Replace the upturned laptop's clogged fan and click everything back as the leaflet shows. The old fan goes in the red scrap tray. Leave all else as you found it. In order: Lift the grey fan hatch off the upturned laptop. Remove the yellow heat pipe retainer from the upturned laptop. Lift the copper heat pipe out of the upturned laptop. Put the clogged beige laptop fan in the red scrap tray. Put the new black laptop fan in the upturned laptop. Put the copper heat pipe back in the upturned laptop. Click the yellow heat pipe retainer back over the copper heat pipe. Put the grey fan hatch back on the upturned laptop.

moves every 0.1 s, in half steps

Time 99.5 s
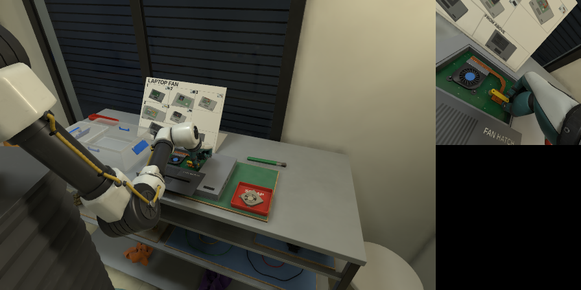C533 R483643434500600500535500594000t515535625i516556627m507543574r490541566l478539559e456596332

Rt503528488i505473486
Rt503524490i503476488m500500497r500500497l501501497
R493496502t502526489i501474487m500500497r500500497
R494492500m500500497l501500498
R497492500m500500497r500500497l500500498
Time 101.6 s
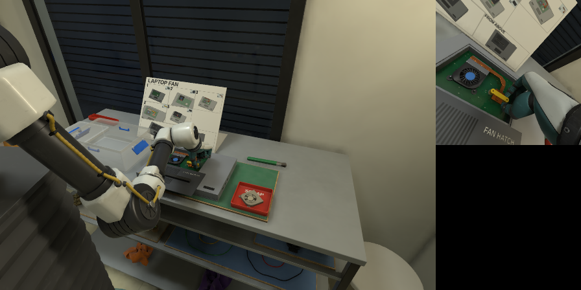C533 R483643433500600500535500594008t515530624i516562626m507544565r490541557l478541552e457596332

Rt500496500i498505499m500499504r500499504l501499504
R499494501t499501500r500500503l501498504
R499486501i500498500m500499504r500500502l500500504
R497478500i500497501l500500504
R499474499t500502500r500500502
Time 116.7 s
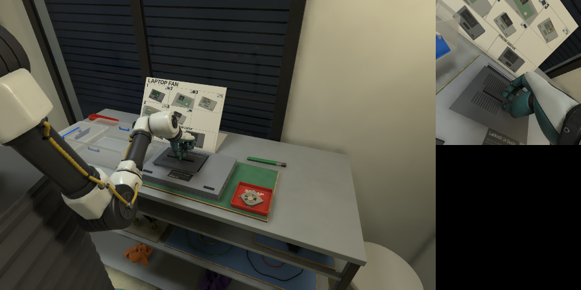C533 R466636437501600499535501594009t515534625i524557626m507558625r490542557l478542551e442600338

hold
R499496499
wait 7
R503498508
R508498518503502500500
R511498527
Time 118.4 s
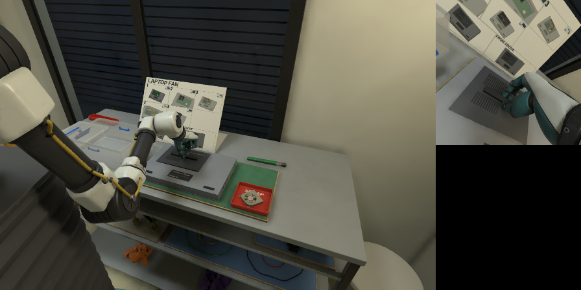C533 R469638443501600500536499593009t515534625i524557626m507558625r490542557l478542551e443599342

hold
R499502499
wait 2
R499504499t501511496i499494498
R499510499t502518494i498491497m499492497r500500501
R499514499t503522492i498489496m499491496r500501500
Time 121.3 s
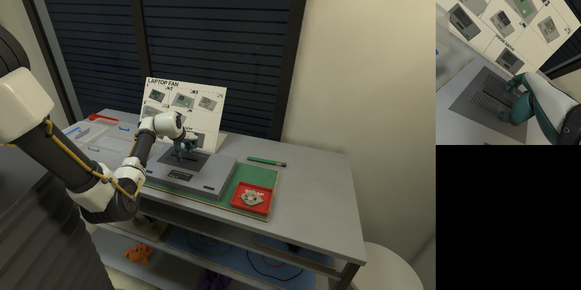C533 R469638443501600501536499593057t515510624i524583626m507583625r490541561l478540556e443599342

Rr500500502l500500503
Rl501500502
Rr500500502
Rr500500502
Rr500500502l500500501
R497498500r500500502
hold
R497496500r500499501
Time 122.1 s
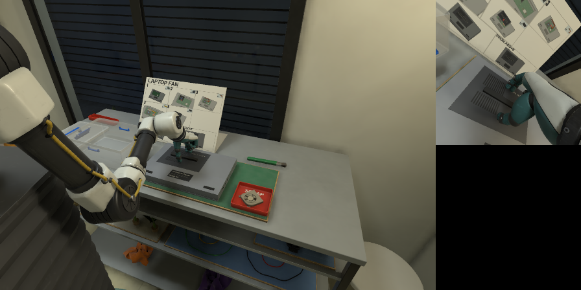C533 R469638443501600500536499593061t515509624i524584626m507584625r490541565l479539559e442599342

R499480499
R498464496
R498444479
R496434461
R495424438
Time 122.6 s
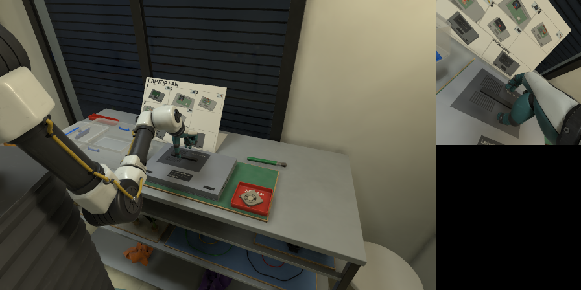C533 R469630439501600501536499593061t515509624i524585626m507584625r490540566l479539559e445599339

R495418424
R493420417
R493422420
R493436434
R494450451
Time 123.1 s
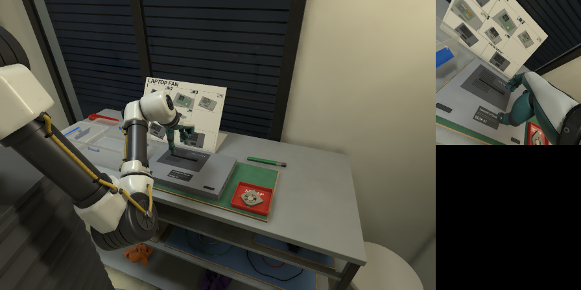C533 R468614423501600501536498593061t515509624i524585626m507584625r490540566l479539559e458595325

R495472473
hold
hold
hold
hold
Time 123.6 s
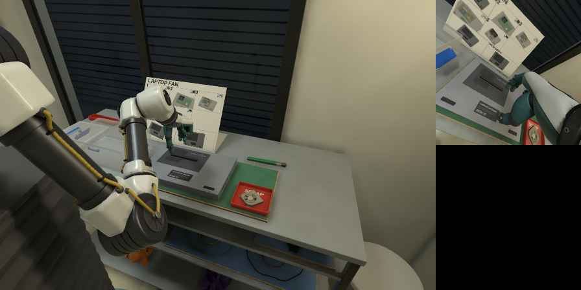C533 R467610419501600501536499593061t515509624i524585626m507584625r490540566l479539559e462593322

hold
hold
hold
hold
hold
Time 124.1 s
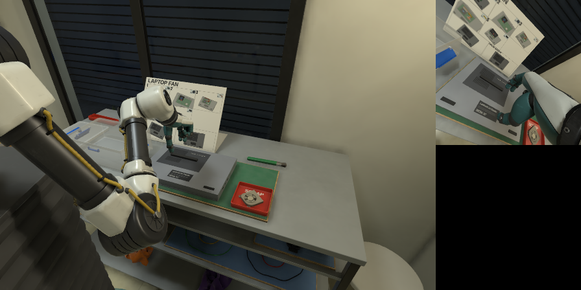C533 R468610419501600501536499593061t515509624i524585626m507584625r490540566l479539559e463593322

hold
hold
hold
hold
hold
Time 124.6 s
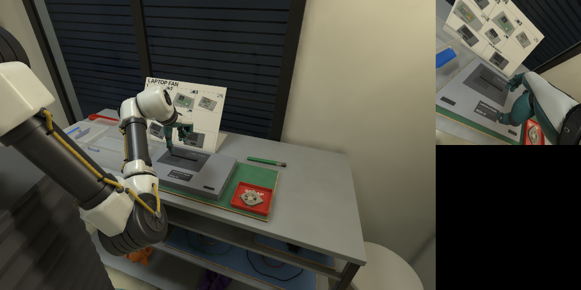C533 R468610419501600500536499593061t515509624i524585626m507584625r490540566l479539559e463593322

done
